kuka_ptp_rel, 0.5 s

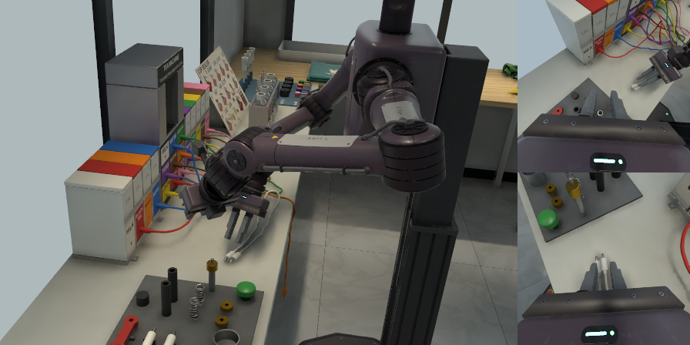R joints 31 25 -69 100 -42 -39 52, 393 95 829, 23 52 -82, 92 -39 0, 23. L joints 75 98 -88 122 -40 14 66, 442 301 1015, 43 -52 -74, -76 -64 1, 24. Torso joints 784. Base. Camera 181 1315 1620, 11 -89 -44, -99 -15 5

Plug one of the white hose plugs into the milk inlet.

R: PTP_REL {A1 -1.70, A2 3.32, A3 -2.99, A4 -3.15, A5 6.75, A6 5.84, A7 -7.08}
R: GRIP(48.1)
L: PTP_REL {A1 -0.09, A2 -0.06, A3 -0.12, A4 -0.21, A5 0.15, A6 0.08, A7 -0.15}
